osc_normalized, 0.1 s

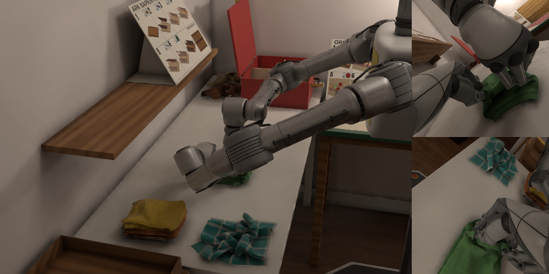R 530 44 44, 1 -42 -91, -1 91 -42, 0, tips 17 40 134, 25 51 135, 5 51 135, -11 51 131. L 629 40 48, 0 -47 -88, -1 88 -47, 0, tips 18 -44 134, 26 -58 137, 7 -51 135, -11 -52 132. Base. Camera 185 1414 888, 29 -85 -45, -95 -30 -4

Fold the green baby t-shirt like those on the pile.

[-0.001, -0.003, -0.003, 0.000, 0.000, 0.000, 1.00, 0.000, 0.000, 0.000, 0.000, 0.000, 0.000, 0.000, 0.000, 0.000, 0.000, 0.000, 0.000, 0.004, -0.022, 0.013, 0.000, 0.000, 0.000, 1.00, 0.000, 0.000, 0.000, 0.000, 0.000, 0.000, 0.000, 0.000, 0.000, 0.000, 0.000, 0.000, 0.000, 0.000, 0.000]
